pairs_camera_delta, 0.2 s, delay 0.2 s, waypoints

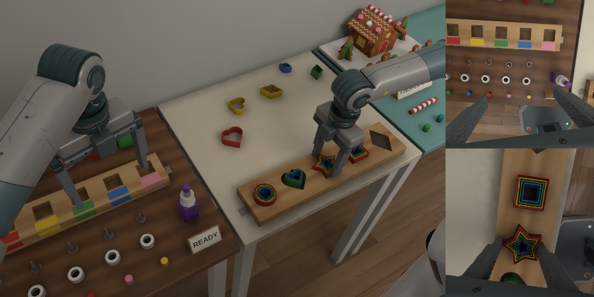R 274 36 1035, -2 63 78, 48 69 -54, 67. L -211 60 735, -2 63 77, 76 -50 42, 128. Base. Camera 865, 2 -63 -78

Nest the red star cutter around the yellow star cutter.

R: position x=+0 y=+0 z=+0 rotation rx=-0.4 ry=+0.3 rz=+0.2 grip=+12 | L: position x=+0 y=+0 z=+0 rotation rx=+0.1 ry=+0.0 rz=+0.0 | base forward=+0 left=+0 turn_left=+0.0
